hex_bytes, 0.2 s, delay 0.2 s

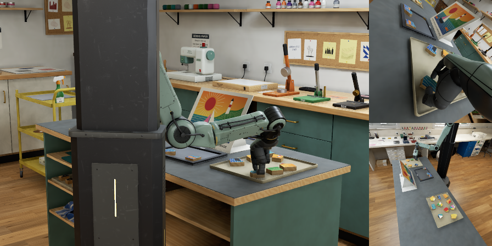R 277 580 1950, 0 100 0, -10 0 99, 15, tips 22 32 129, 23 79 131, 8 52 80, -13 49 71. Base. Camera 599, 0 20 98, 100 0 0

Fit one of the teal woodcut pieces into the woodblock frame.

81481D7348007FE81EFF4800800800800800800800800800800800800800800800
